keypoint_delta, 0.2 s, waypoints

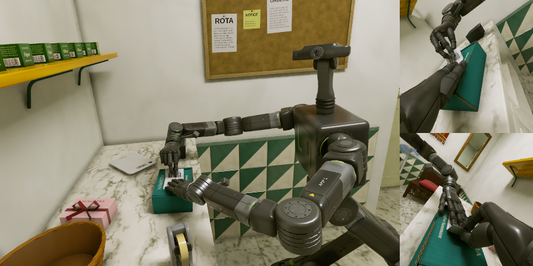R -138 507 958, 0 84 -54, -10 -54 -84, 0, tips 14 38 124, 24 47 125, 6 50 124, -10 43 56, -22 42 51. L -88 585 841, -16 95 28, 45 32 -83, 33, tips 56 -104 74, 27 -146 93, 4 -157 97, -18 -148 94, -40 -123 85. Base. Camera 608, -2 34 94, 100 7 0

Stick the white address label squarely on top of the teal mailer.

R500501499501500500501500500t503516494i498494498m500496497r500500500l501500500 L499507503504499497508505491t500500500i500503504m501504506r500503504l500500500 B500500500
